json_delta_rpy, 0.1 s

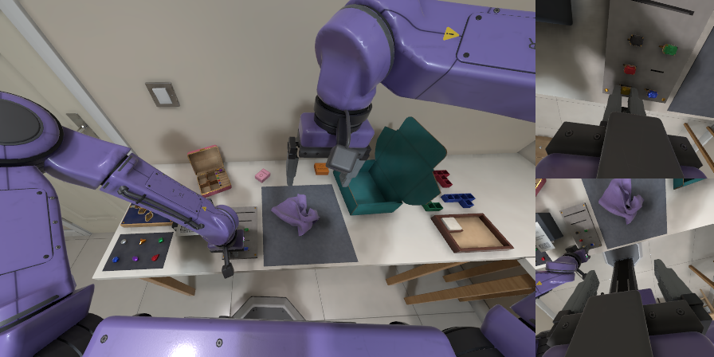R 348 -88 380, 0 0 -100, 0 -100 0, 94. L 308 124 36, 0 0 -100, 7 -100 0, 15. Base. Camera 127 2 644, 63 2 -78, 3 -100 0

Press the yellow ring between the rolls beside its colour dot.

{"left": {"position": {"x": 1.0, "y": 0.0, "z": 9.0}, "grip": 0.00}}
